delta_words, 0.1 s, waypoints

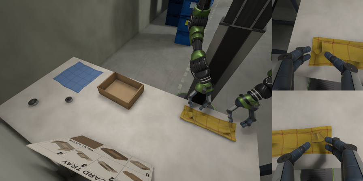R 342 617 411, -24 85 -46, -88 0 47, 38, tips 0 -28 145, 12 27 147, -12 27 146. L 526 617 308, -18 85 -50, -89 7 44, 36, tips 0 27 145, 12 -26 146, -12 -26 146. Base. Camera 693, -1 76 66, 100 2 0

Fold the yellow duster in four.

R left 3 up 1 near 6 tipaway 5 tipright 3 close 1t500500500i500500500m500502500 L left 7 up 1 near 6 tipaway 5 tipright 4 open 1t500501500i500500500m500500500 B500500500
